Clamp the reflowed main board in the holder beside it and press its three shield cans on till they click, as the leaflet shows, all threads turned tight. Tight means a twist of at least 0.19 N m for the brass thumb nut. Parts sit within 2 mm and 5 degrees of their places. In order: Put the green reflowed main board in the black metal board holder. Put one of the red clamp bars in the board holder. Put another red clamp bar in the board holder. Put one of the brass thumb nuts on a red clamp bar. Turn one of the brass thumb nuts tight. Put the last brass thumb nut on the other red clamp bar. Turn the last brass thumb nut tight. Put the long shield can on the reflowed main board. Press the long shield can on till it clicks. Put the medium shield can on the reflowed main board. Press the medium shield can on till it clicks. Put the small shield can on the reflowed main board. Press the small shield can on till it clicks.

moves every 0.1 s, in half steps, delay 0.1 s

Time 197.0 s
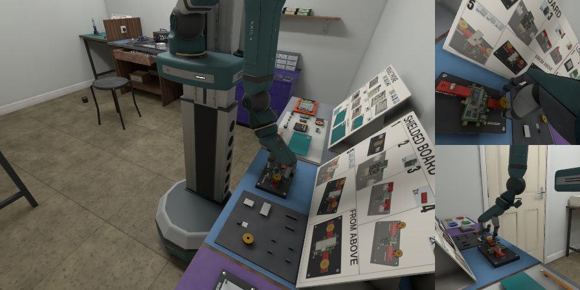C535 R551604364501600498560498420014t506526625i524565625m507545569e520466400

Rt499500500i501500500
Rt502500500i498502500m500499503
Rt504500500i497502500m499499504
Ri494502500m499499504
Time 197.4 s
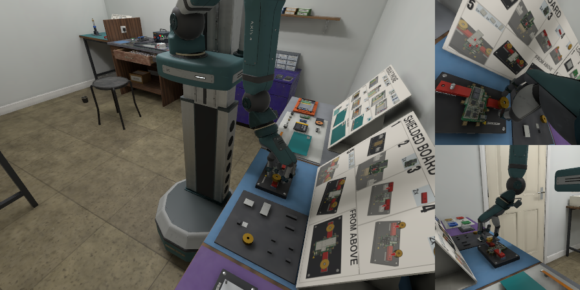C535 R551604364501600498560498420016t511525625i519568625m507544572e520466400

Rt504508500i496498500
Rt501507500i498496500
Rt500502500i499495500
Rt500500499i500495500m500500501
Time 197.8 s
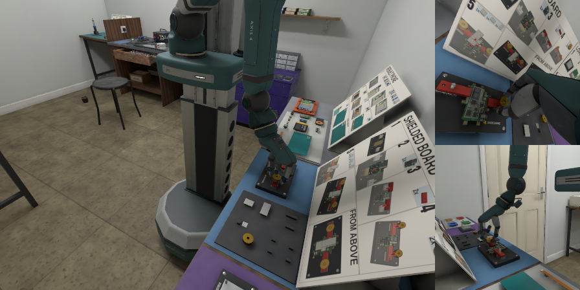C535 R551604364501600498560498420012t515527625i515565626m506544574e520466400

Ri500494500
Rt501508498i501497499
Rt501513498i501494498m500500497
Rt501515497i501493497
Rt501513497i501492497
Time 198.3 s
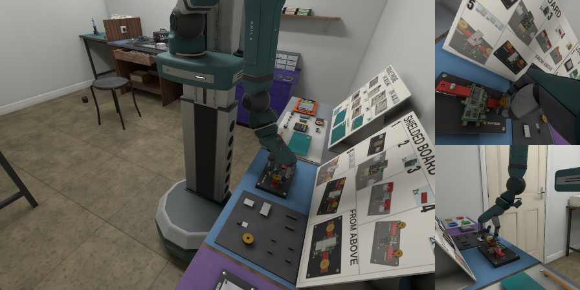C535 R551604364501600498560498420011t515528625i515563626m506544573e520466400

Rm500500497
Rm500500497
Rm500500497
Rm500500497
hold
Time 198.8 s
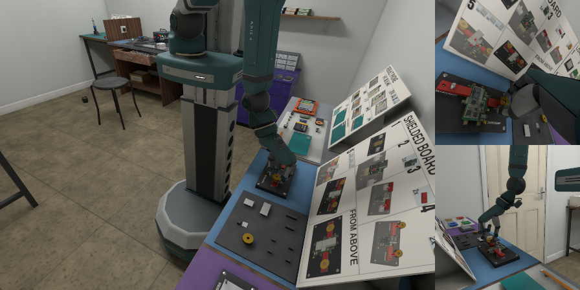C535 R551604364501600498560498420010t515529625i515563625m506544567e520466400

Rm500500497
hold
Rm500500497
hold
hold
Rm500501498
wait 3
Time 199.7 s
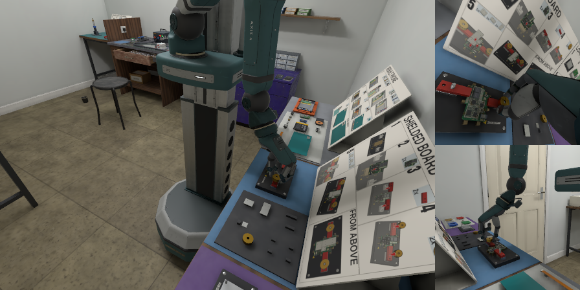C535 R551604364501600498560498420011t515529625i515564625m506545562e520466400

Rt501504499i501496499m500500501
Rt500496500i500504500m500500502
Rt498496500i501505500m500499503
Rt493498500i506503500m500499503
Rt487503500i512498500m500500503
Rt486506500i514494500
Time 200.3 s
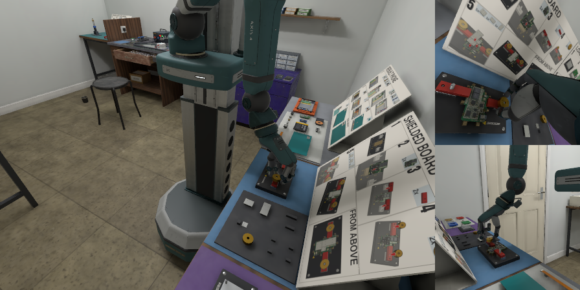C535 R551604364501600498560498420016t513525625i517568625m506544565e520466400

Rt490508500i510493500m500500502
Rt498509500i502492499
Rt505511499i496490498
Rt509511499i494489497m500500501
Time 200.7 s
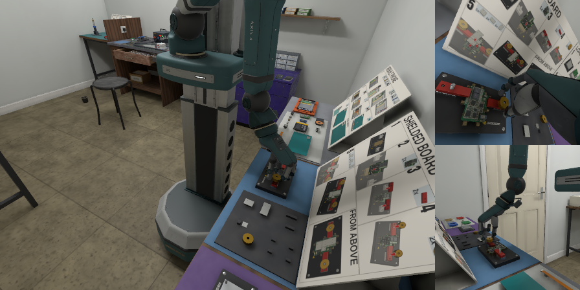C535 R551604364501600498560498420004t500533625i530559625m506544568e520466400

R500500500t510507499i495493498
hold
Rt510506499i495495498
Rt511506499i495495498
